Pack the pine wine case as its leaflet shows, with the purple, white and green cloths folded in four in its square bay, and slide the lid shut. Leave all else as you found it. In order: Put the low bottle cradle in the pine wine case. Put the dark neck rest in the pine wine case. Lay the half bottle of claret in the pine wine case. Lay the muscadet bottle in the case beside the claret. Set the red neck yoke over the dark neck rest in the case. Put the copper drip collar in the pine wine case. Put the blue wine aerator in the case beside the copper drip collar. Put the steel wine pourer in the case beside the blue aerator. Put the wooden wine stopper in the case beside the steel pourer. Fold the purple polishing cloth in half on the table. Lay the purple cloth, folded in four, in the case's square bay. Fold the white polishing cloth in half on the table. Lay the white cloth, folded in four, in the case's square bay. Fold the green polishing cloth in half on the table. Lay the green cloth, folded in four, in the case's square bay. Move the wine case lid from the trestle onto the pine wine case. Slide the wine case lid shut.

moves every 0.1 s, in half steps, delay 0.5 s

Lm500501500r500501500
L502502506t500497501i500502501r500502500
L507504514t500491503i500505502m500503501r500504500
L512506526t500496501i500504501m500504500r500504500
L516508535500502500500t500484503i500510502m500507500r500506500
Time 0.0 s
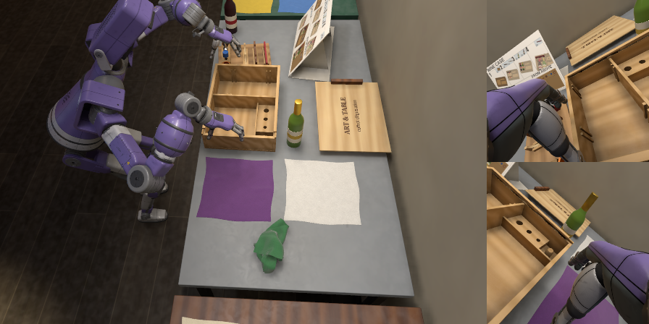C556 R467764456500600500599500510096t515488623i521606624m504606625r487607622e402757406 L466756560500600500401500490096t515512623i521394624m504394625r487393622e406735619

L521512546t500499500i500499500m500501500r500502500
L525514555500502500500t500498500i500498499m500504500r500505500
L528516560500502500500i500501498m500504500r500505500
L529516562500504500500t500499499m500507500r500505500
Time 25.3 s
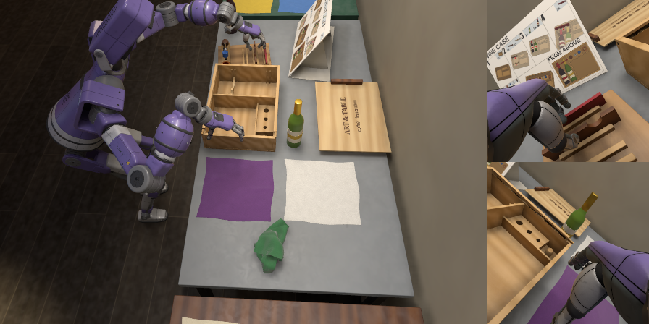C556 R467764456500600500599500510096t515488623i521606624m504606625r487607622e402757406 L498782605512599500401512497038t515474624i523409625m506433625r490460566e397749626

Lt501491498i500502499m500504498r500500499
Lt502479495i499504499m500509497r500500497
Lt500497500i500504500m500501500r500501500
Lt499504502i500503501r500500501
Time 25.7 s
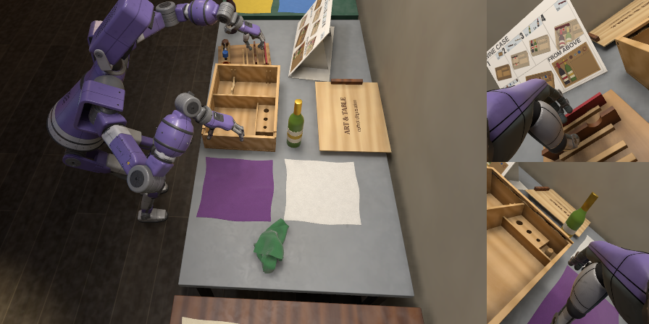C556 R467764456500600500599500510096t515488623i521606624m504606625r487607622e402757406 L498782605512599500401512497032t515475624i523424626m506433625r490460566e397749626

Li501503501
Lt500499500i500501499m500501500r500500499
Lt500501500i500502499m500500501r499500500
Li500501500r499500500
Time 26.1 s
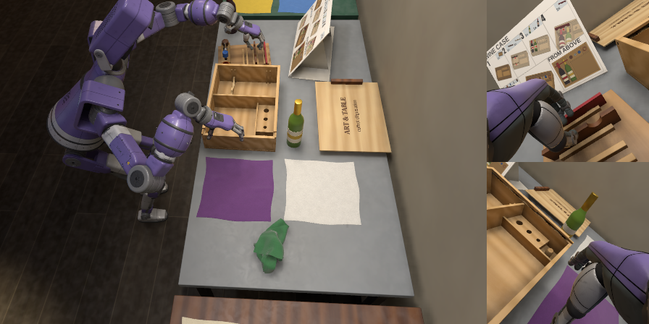C556 R467764456500600500599500510096t515488623i521606624m504606625r487607622e402757406 L498782605512599500401512497013t516462621i523431625m506439623r490460565e397749626

Lr500500501
hold
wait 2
L500516500
L500530500
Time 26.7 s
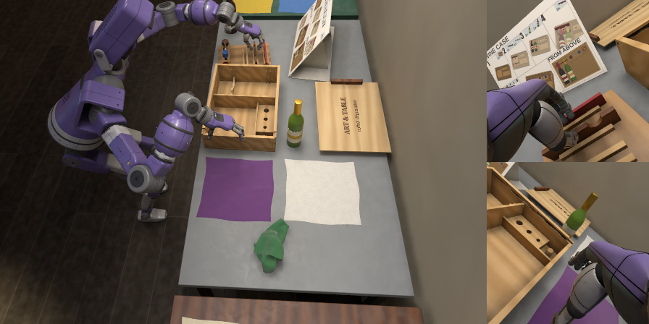C556 R467764456500600500599500510096t515488623i521606624m504606625r487607622e402757406 L498782605512599500401512497022t515471624i524434626m506435626r490460566e397749626

L500536500
L498534501
L500520500
L500506500
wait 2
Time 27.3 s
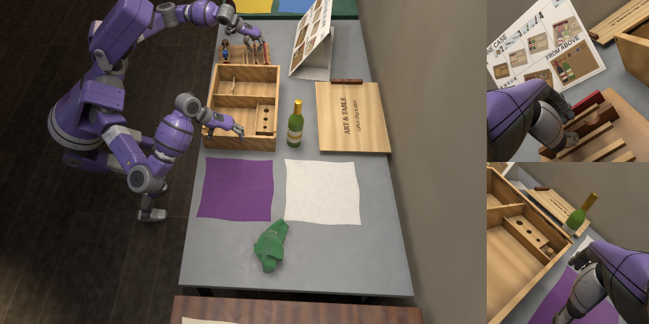C556 R467764456500600500599500510096t515488623i521606624m504606625r487607622e402757406 L498786605512599500401512497022t515471624i524434626m506435626r490460566e397751626

Lt500496501i500506500m500506500
hold
Lt500495500i500506500m500506499
Lt500494499i500506499m500506499
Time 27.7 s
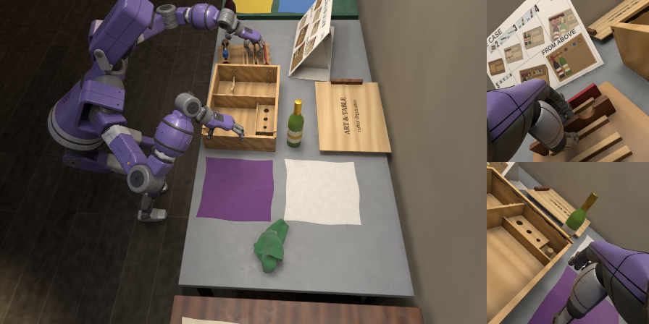C556 R467764456500600500599500510096t515488623i521606624m504606625r487607622e402757406 L498790605512599500401512497022t515471624i524434626m506435626r490460566e397752626

Lt500494500i500506500m500506500
Lt500495500i500505500m500505500
Lt500501500m500500499
Lt501492497i499503498m500503497r500500499
Lt502484494i498506497m500507496r500500497
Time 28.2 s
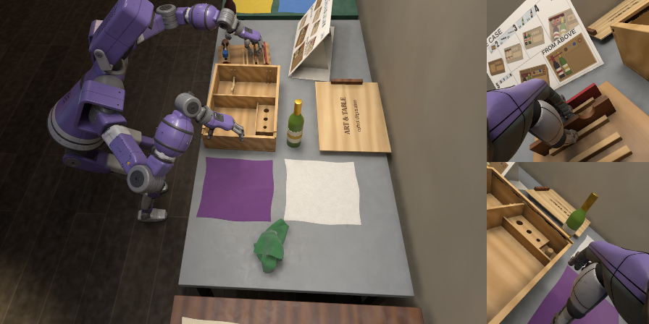C556 R467764456500600500599500510096t515488623i521606624m504606625r487607622e402757406 L498790605512599500401512497010t515466624i524441626m506442625r490460566e397752626

Lt502477491i498509496m499510496
Lt502479492m499509496r500500497
Li498510496m499510496r500500497
Lr500500497
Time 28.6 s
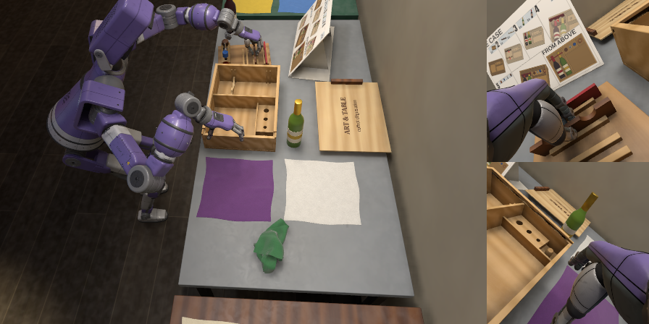C556 R467764456500600500599500510096t515488623i521606624m504606625r487607622e402757406 L498790605512599500401512497006t515465625i524445626m506444625r490460566e397752626

Lr500500497
Lr500500497
hold
Lr500499497
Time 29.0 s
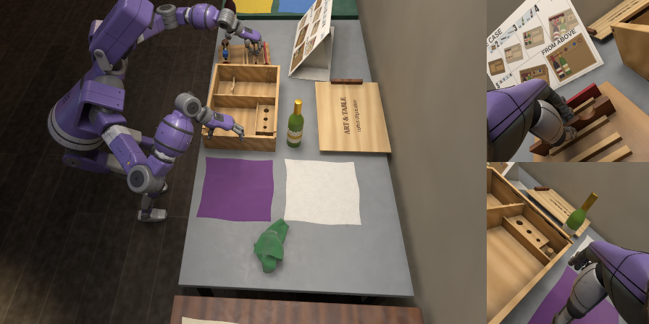C556 R467764456500600500599500510096t515488623i521606624m504606625r487607622e402757406 L498790605512599500401512497003t515463624i524445625m506445625r490460562e397752626

hold
hold
Lr500499499
hold
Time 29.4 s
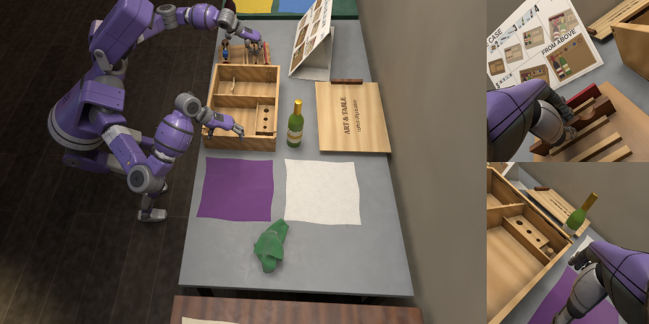C556 R467764456500600500599500510096t515488623i521606624m504606625r487607622e402757406 L498790605512599500401512497003t515463624i523445625m506445625r490460558e397752626

L500496500
L500486500r500499499
L500474500
L500466500
L500456500
L500442500
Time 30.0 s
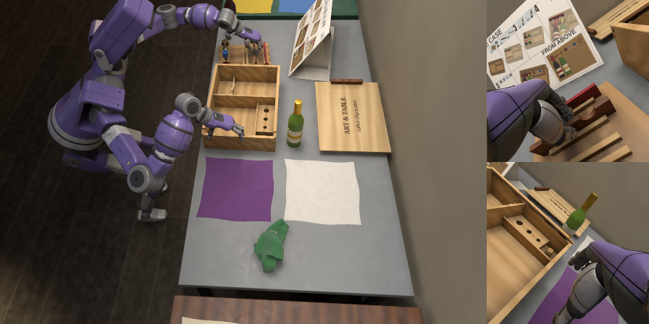C556 R467764456500600500599500510096t515488623i521606624m504606625r487607622e402757406 L498790605512599500401512497003t515463624i523445625m506445625r490458556e397752626

L500438500
L500436500
L501438497e508470494
L502438492e513466491
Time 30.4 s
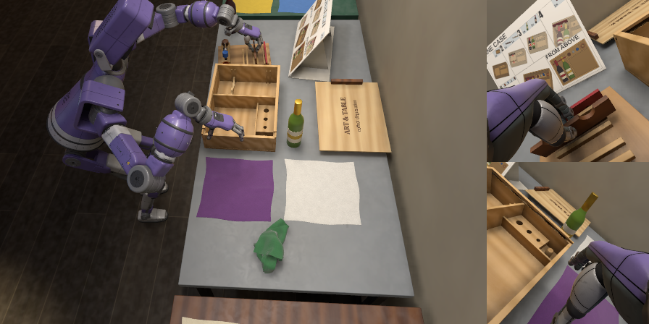C556 R467764456500600500599500510096t515488623i521606624m504606625r487607622e402757406 L498782605512599500401512497003t515463624i523445625m506445625r490457555e397750626

L506446479
L508458461500502500500
L511472447502504499500
L511486440502504499500
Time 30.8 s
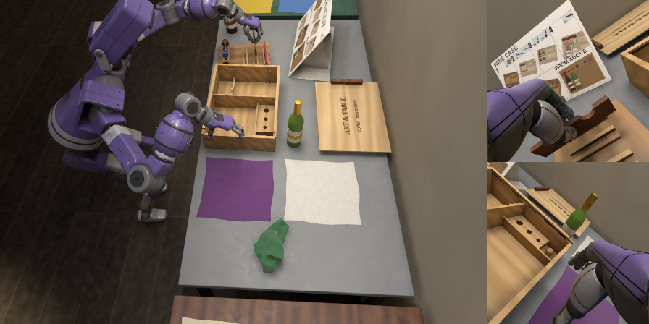C556 R467764456500600500599500510096t515488623i521606624m504606625r487607622e402757406 L498769604512599500401512497003t515463624i523445625m506445625r490457555e399744625

L511498440500504500500
L512500439
L513500436500504500500
L513500436500504500500e524492472
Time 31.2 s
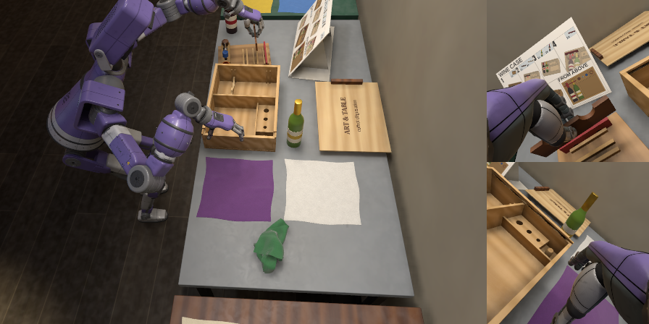C556 R467764456500600500599500510096t515488623i521606624m504606625r487607622e402757406 L500759597512599500401512498003t515463624i523445625m506445625r490457555e403739622

L511500437500504500500e522492471
L511498440500504500500e522496468
L511500437500504500500e524494467
L512502439500504500500
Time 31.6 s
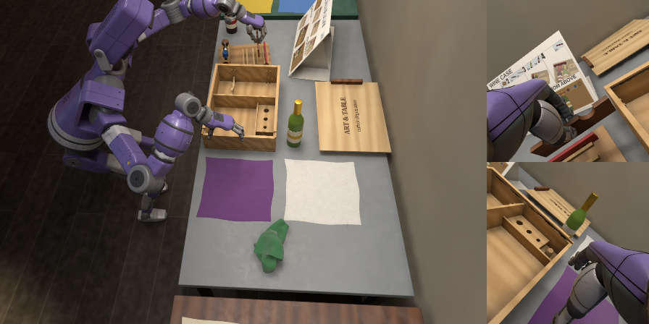C556 R467764456500600500599500510096t515488623i521606624m504606625r487607622e402757406 L502759583512599500401512501003t515463624i523445625m506445625r490457555e409739616

L512498439
L511494437499504498500
L510498436
L511500437500504500500
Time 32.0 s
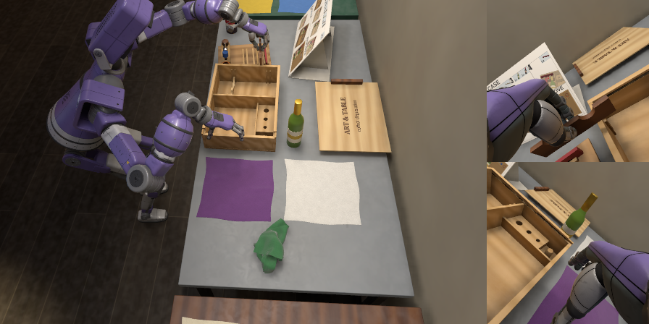C556 R467764456500600500599500510096t515488623i521606624m504606625r487607622e402757406 L505759568512599500401512504003t515463624i523445625m506445625r490457555e414737609

L513502436500504500500
L512504439500504500500
L511510447
L507520464499502498500e509504477
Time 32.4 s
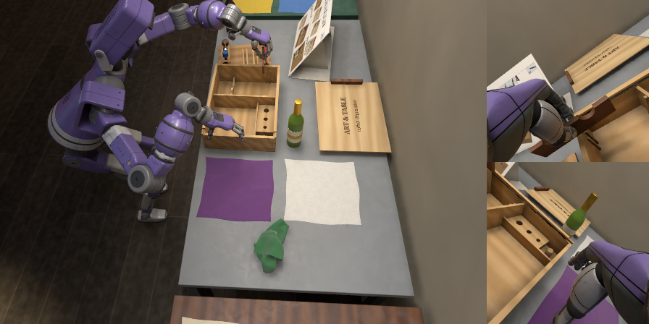C556 R467764456500600500599500510096t515488623i521606624m504606625r487607622e403758406 L507758556512599499401512507003t515463624i523445625m506445625r490457555e419737600

L504526481e503506493
L500524493
L499518498
L500508500
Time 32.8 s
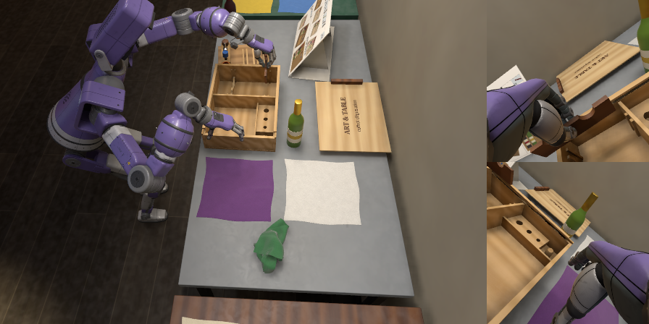C556 R467764456500600500599500510096t515488623i521606624m504606625r487607622e403758406 L510759543512599499401512509003t515463624i523445625m506445625r490457555e423737591

hold
hold
hold
L500500500501502502500
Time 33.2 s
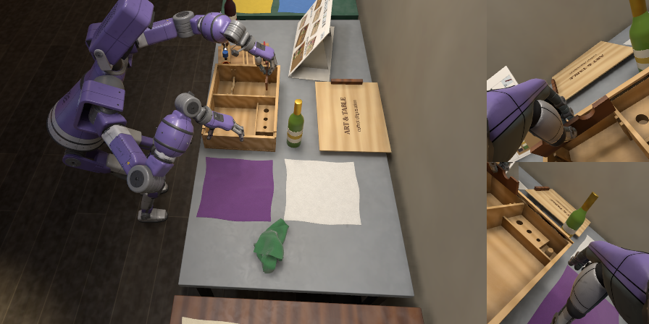C556 R467764456500600500599500510096t515488623i521606624m504606625r487607622e402757406 L510764540513599498401513510003t515463624i523445625m506445625r490457555e423738590

L502500499502502503500
L502500499503502505500
L503504501504502507500
L503508501504502509500
L503510498504502509500
